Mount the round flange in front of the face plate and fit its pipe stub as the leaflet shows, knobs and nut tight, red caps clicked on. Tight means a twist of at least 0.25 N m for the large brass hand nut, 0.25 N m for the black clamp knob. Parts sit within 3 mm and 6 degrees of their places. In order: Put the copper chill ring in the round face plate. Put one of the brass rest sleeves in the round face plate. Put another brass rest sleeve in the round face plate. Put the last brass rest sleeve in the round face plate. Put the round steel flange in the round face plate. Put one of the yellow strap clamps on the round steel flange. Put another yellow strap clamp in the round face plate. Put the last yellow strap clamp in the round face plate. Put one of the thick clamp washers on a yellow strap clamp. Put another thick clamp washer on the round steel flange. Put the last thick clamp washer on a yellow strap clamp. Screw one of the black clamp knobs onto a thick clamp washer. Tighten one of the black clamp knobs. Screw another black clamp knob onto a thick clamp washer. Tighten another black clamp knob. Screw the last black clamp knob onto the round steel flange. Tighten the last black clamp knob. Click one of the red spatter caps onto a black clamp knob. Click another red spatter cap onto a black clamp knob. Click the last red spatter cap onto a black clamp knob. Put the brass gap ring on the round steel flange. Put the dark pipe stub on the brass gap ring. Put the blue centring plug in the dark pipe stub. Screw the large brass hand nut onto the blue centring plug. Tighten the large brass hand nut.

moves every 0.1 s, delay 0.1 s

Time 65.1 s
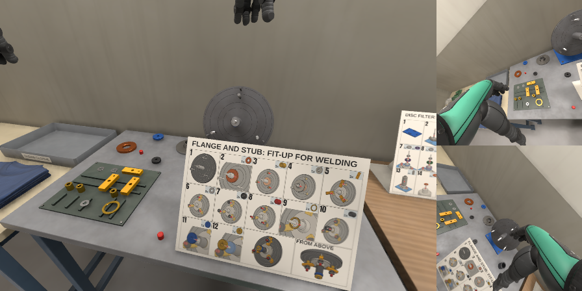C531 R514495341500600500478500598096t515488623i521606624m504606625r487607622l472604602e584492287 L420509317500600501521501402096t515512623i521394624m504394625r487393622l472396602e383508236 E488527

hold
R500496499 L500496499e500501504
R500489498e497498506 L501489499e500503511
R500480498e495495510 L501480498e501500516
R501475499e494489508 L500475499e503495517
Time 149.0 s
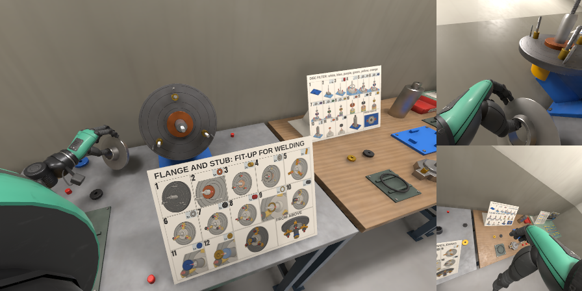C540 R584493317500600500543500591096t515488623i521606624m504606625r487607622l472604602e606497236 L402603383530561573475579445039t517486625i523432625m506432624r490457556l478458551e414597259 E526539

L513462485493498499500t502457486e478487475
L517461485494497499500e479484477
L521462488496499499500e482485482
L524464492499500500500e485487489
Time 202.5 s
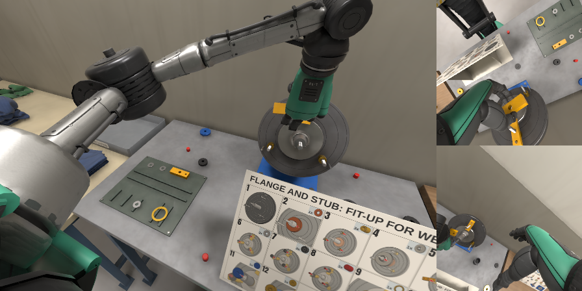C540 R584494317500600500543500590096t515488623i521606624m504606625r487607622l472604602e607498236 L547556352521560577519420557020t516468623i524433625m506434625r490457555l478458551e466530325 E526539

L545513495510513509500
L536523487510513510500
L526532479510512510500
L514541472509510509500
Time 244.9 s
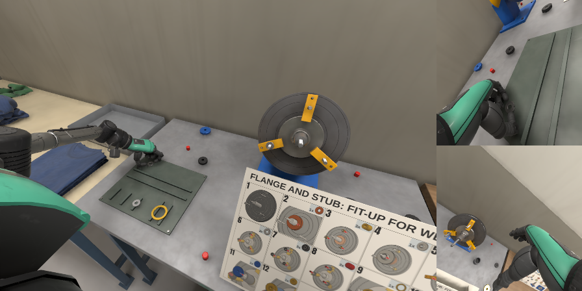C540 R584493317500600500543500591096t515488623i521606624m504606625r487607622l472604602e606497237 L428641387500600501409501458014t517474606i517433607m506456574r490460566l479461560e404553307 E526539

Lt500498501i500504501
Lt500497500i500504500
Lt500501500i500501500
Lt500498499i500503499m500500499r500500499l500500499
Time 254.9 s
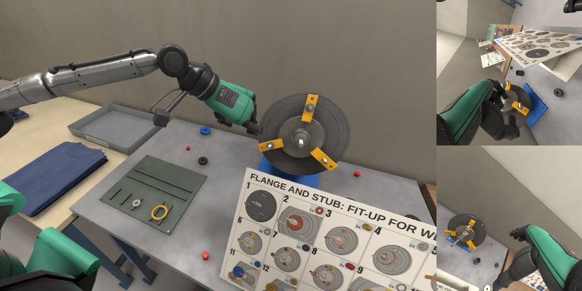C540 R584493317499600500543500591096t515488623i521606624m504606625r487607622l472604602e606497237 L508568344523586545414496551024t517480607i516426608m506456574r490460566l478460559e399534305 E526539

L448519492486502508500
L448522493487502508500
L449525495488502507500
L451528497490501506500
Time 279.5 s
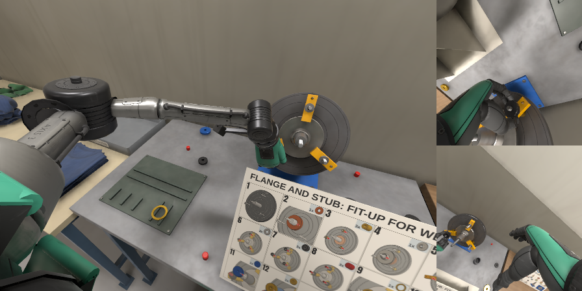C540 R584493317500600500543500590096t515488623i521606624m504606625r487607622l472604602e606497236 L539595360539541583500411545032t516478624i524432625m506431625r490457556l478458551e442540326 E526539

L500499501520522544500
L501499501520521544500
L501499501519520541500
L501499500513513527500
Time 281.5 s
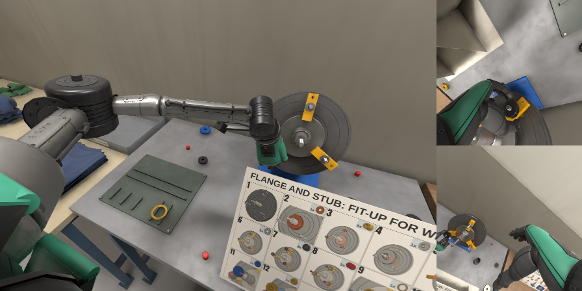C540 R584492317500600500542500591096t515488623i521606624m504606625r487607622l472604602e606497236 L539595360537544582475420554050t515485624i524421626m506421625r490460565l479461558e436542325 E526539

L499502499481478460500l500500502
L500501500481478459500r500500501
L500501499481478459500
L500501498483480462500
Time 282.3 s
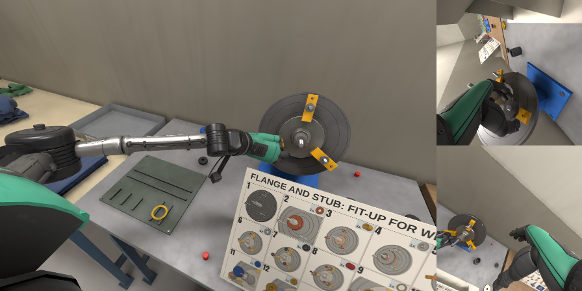C540 R584492317500600500543500591096t515488623i521606624m504606625r487607622l472604602e606497236 L538595360537545581412489546050t515486624i524421626m506421625r490460566l478461560e419559315 E526539

hold
Lt500497500i500503500m500503500
L500500499500501501500t500491500i500509500m500509500
L500500499501502502500t500488500i500512500m500512500
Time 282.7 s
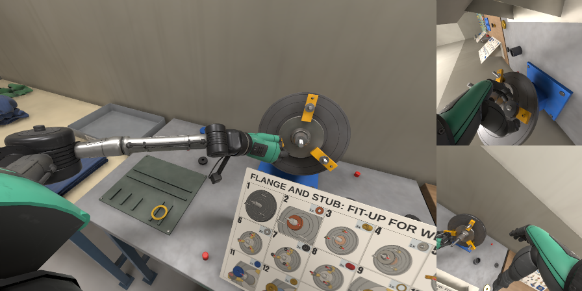C540 R584492317500600500543500591096t515488623i521606624m504606625r487607622l472604602e606497236 L539595360537545581412489546042t515482624i524425626m506425625r490460566l478461560e419559315 E526539

L500500500504504507500t500497500i499502500m500502500
L500500501507507514500t500490498i499504499m500504498r500500498l501500498
L500500501512514526500t501480494i499508497m500509496r500500497
L500499501516521537500t501476493i499511497m500512496r500500497l501500497
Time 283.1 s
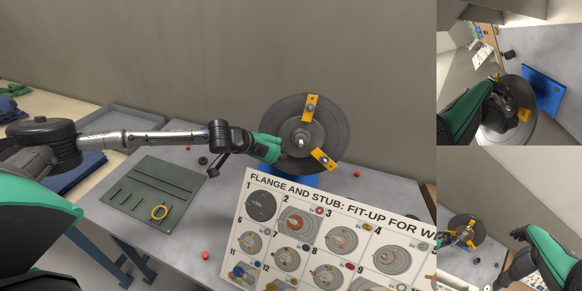C540 R584492317500600500543500591096t515488623i521606624m504606625r487607622l472604602e606497236 L538595360537544582422466553032t516476624i524430625m506428625r490460564l479461558e422553319 E526539

L500499500518525543500r500500497
L501499499519526545500t500477493i498512497m500513496r500500497l501500497
L501499499520525545500r500500497
L501499499520525545500r500500497l500500498
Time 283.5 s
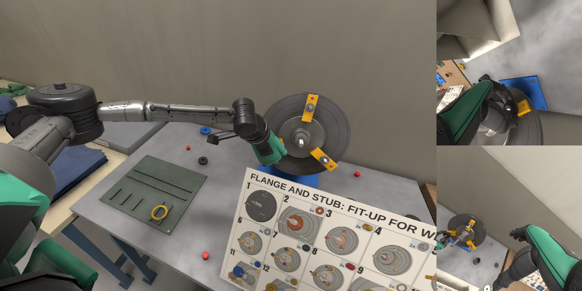C540 R584492317500600500543500590096t515488623i521606624m504606625r487607622l472604602e606497236 L538595360538544581480418554031t516476624i523431625m506429625r490460561l479461555e437541325 E526539

L501499499519525545500r500499497l500500498
L502499499519525545500e550478502
L502500499520524545500r500499498l500499498
L502500499520524545500
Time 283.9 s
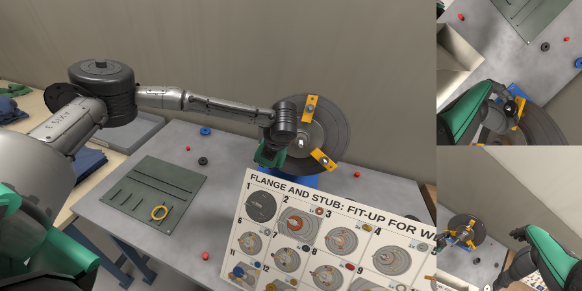C540 R584493317500600500543500590096t515488623i521606624m504606625r487607622l472604602e606498236 L539596361538545581551417523031t516476624i523431625m507429625r490459558l479460553e457533327 E526539

L501501498520525544500
L501501499518523541500r499499499l500499499
L501501499512514527500
L501501499505505511500
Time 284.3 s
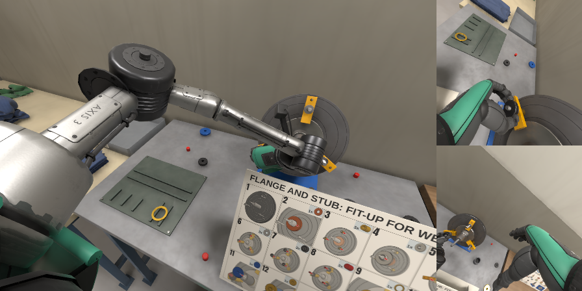C540 R584494317499600500543500590096t515488623i521606624m504606625r487607622l472604602e606498236 L539595361537546581588455485031t517476624i523431625m507429625r490458557l478459551e471529324 E526539

L500501499
hold
Lt499482495i499509498m499509497r500499499l500499500
Lt499494499i500503500m500503499r500499500l500499500
L500501499499499498500t500501500i500499500m500499500r500501500l500501500
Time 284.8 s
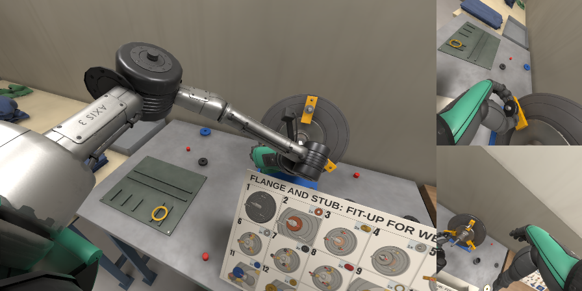C540 R584494317500600500543500591096t515488623i521606624m504606625r487607622l472604602e606498236 L539595361537546581589457484032t517477624i524431625m506429625r490457556l478458551e472529324 E526539

L500501499496496493500t500501500i500499500r500501500l500501500
L500501499493492486500t500501500i500498500m500498500
L500501500488486475500t500501500i500498500m500498500
L500500500484481466500t500505500i500494500m500495500r500500502l501500501
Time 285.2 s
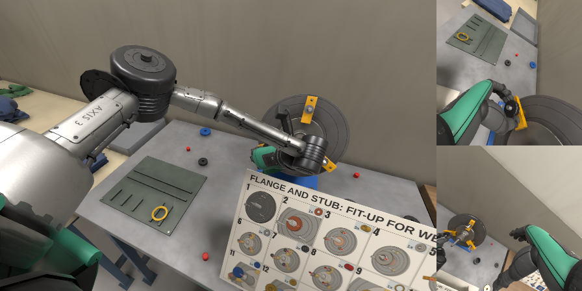C540 R584494317500600500543500591096t515488623i521606624m504606625r487607622l472604602e606498236 L539596360537546581579438499037t517479624i524428625m506426625r490458556l478459551e467531325 E526539

L499500501481478462500t499507500i500492500m500495500r500501504l501502503
L499500500481477460500i500495500r500501503l501501505
L499500500481476460500t499502500r500501506e457515501
L499500500481476460500t499500500l500500502
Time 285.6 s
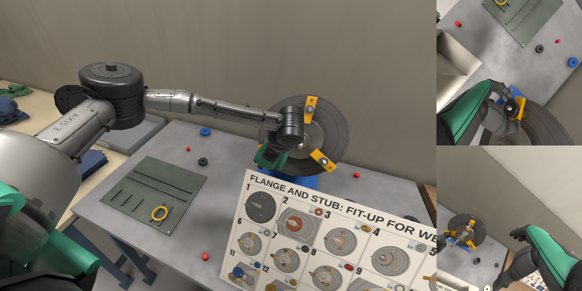C540 R584494317500600500543500591096t515488623i521606624m504606625r487607622l472604602e607498236 L539596360536547580529412539049t516486624i524421625m506422625r490460561l478460556e451538327 E526539

L500499500481477460500r500500504l500500502
L500501500481477461500r500500502
L500500500482476461500r500500502l501500502
L499500500482476460500e462518488
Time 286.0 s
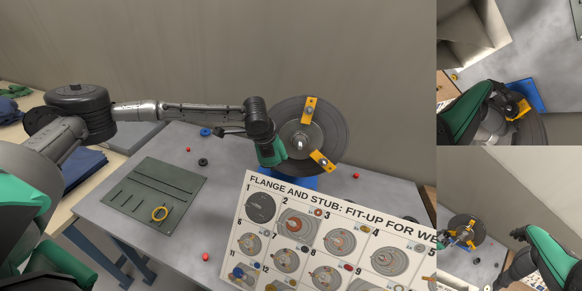C540 R584494317500600500543500590096t515488623i521606624m504606625r487607622l472604602e607498236 L539597361536549580472424559049t515485624i524421625m506422625r490460565l478460558e438544325 E526539

L500500500482476460500
L500500499483478463500l500500501
L500499499489486476500
L500500499496495490500
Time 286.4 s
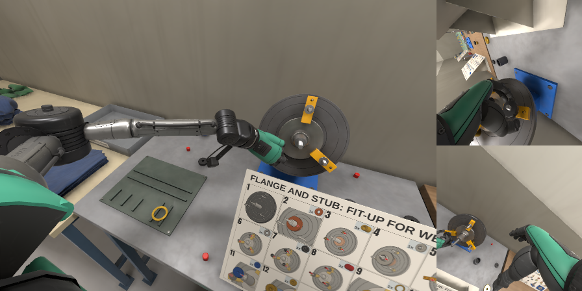C540 R584494317500600500543500591096t515488623i521606624m504606625r487607622l472604602e607498236 L539597361535550579421470554049t515485624i524421625m506422625r490460566l478461559e423553319 E526539

L501499499
hold
Lt500497500i500503500m500503500
Lt500491500i500508500m500509500
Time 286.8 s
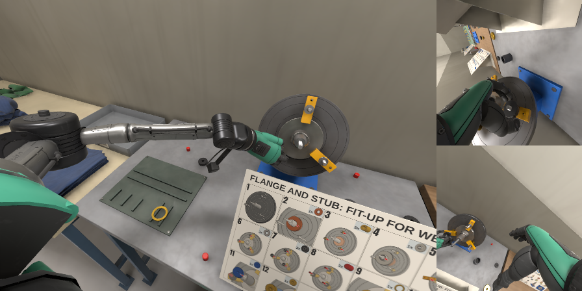C540 R584494317500600500543500591096t515488623i521606624m504606625r487607622l472604602e606498236 L539596360536549579420472554048t515485624i524422625m506422625r490460566l478461559e422554319 E526539

L499500500501501502500t500488500i500512500m500511500
L500500500503505507500t500494499i500503499m500503499r500500499
L500500500506509514500t501487497i499504499m500506497r500500497l501500498
L500500501511515524500t501480494i499507498m500509496
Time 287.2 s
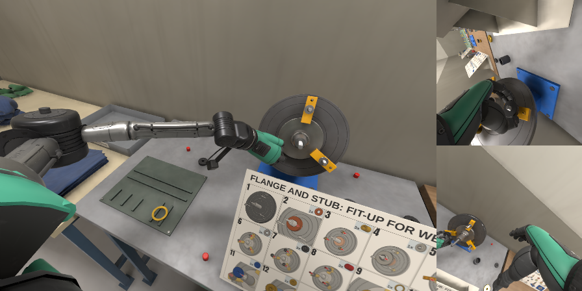C540 R584494317500600500543500590096t515488623i521606624m504606625r487607622l472604602e607498236 L539596361536549579427461557034t516477624i524430625m506428625r490460565l479461559e424551320 E526539

L501499500515521533500t500485497i499505499m500507498r500500497l501500497
L501499500517524538500t499484496i499506498m500509497r500500497
L501499500518525540500t499481495i499507498m499510497r500500497l500500498
L501499499518525540500t499479494i499508498m499511496r500500497l500500498
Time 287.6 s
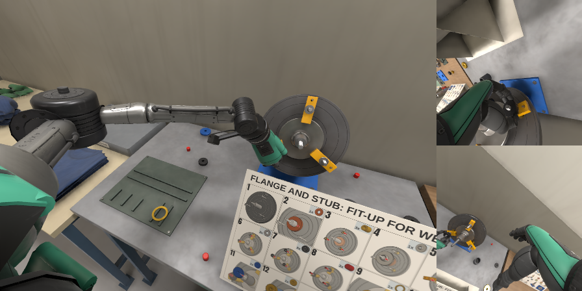C540 R584494317500600500543500590096t515488623i521606624m504606625r487607622l472604602e607498236 L539596361537548579477422558032t517476624i523430624m506429625r490460561l479460556e437543325 E526539

L501499499517525540500r500500497l500499498
L501500499517524540500r500499497l500499498e545479504
L502500499517524540500l500499498
L502500499518524540500
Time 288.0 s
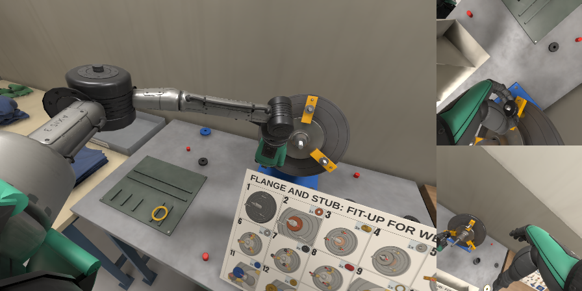C540 R584493317500600500543500591096t515488623i521606624m504606625r487607622l472604602e606498236 L539595361537549579542415533031t517476624i523431624m505429625r490460558l478459553e454534327 E526539

L501500499518525540500t498479494r500499499l500499498
L501501499517525540500
L501501499516523538500
L501501499511514524500t497479494r499499499
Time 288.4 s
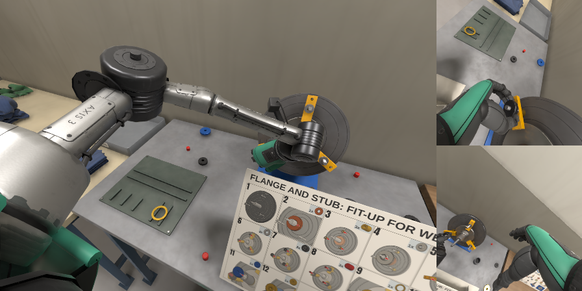C540 R584493317500600500543500591096t515488623i521606624m504606625r487607622l472604602e606498236 L539595361537550579586450491031t517476624i523431624m505429625r490459557l478458551e469529325 E526539

L500501499504505510500
hold
hold
L500502499499499499500t497484496i500506499m501508497r500499500
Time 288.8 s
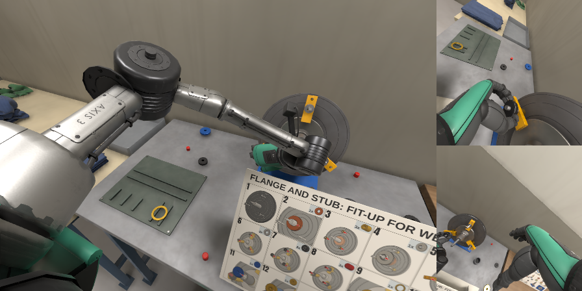C540 R584493317500600500543500591096t515488623i521606624m504606625r487607622l472604602e606498236 L539595361536550579590458486031t516476624i523431624m505429625r490458556l478458551e471529324 E526539

L500502499499499497500t499495499i500502500m500503499
L500502499497496493500t500501500i500499500m499500500r500501500
L500502499493492487500t500501500i499499500m499499500r500501500e492500502
L500502499488485476500t500501500i499498500m500498500
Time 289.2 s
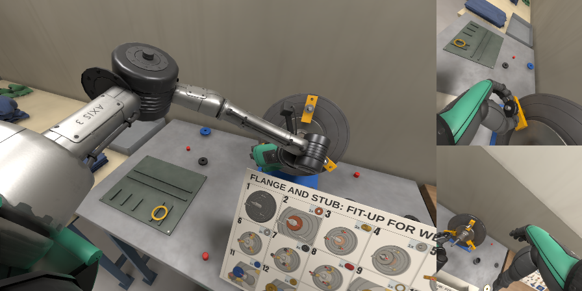C540 R584493317500600500543500591096t515488623i521606624m504606625r487607622l472604602e606498236 L539596361536550579586449493035t516479624i523429625m505428625r490458556l478458551e469530325 E526539

L499500500485479466500t500501500i500498500m500497500
L499501500483476461500t500506500i500494500m500495500r500500501l500501501
L499500500482475461500t500506500m501496500r500502503
L499500500482475461500t499505500m501497500r500501506l501502505
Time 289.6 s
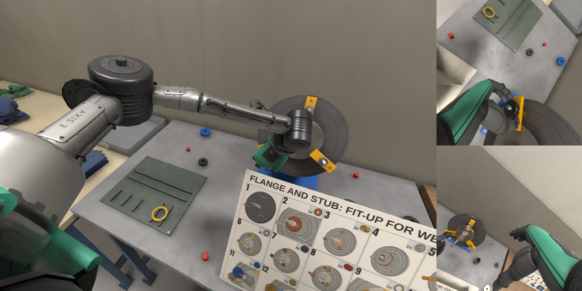C540 R584494317500600500543500590096t515488623i521606624m504606625r487607622l472604602e607498236 L539596361536550579545417532046t516483624i523423625m505423625r490459558l478459552e456535327 E526539

L499500500482475460500t499502500l501501504
L499500500482476460500i501499501r500500503l501502503
L499500500482476460500r500500502l500500504e457518493
L500500500483476460500r500500502
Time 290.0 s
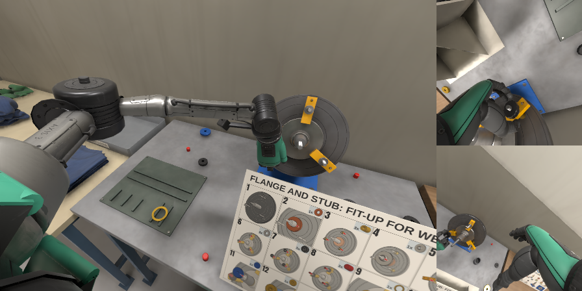C540 R584494317499600500543500590096t515488623i521606624m504606625r487607622l472604602e607498236 L539596361536550579480421558049t515486624i524421626m506421625r490460563l479461557e438543325 E526539

L500500499483476460500r500500502
L500500499483476461500r500500502l501500501
L500500499484477463500
L500500499489486476500r500500501
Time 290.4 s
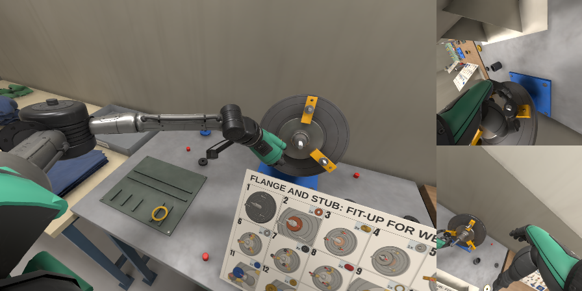C540 R584494317500600500543500591096t515488623i521606624m504606625r487607622l472604602e607498236 L539596361535549579426463556049t515486624i524421626m506421625r490460565l479461559e425552320 E526539

L500500499496495490500
hold
hold
hold
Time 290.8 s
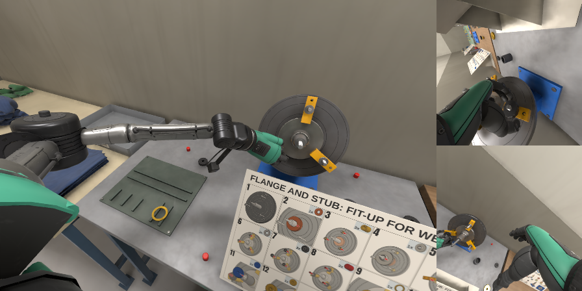C540 R584494317500600500543500590096t515488623i521606624m504606625r487607622l472604602e606498236 L539596361536549579420472554049t515486624i524421626m506421625r490460566l479461559e422554318 E526539

hold
Lt500494500i500506500m500505500
L499500500501501502500t500489500i500512500m500511500
L499500500503505507500t500492500i500508500m500508500
L500500500506509514500t500494499i499503499m500502499
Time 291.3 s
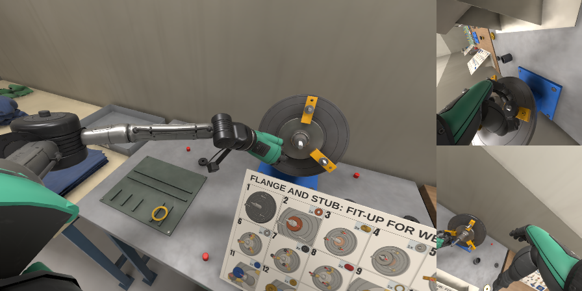C540 R584494317500600500543500591096t515488623i521606624m504606625r487607622l472604602e607498236 L539597361536549579422469554035t515479624i524430626m506428626r490460566l479461559e423553319 E526539

L500500501511515524500t501487497i499504498m500505497r500500497l500500498
L500499501515521533500t501480495i499508498m500509497
L501498500517524538500t500479494i499509498m500510497r500500497l501500497
L501499499518525540500t500479494i499510498m500511497r500500497e540476513
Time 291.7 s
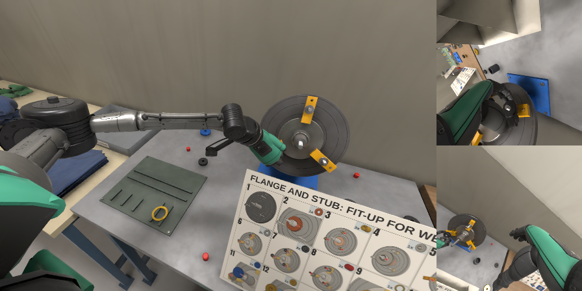C540 R584494317500600500543500590096t515488623i521606624m504606625r487607622l472604602e607498236 L539596361537549579454435561032t517476624i524431625m506428625r490460563l479461557e433545324 E526539

L501499499518525540500t499477493i499512497m500513496l501499498
L501499499517525540500r500500497l500500498
L502499499517524540500l500500498
L502500499518524540500r500499497l500500498
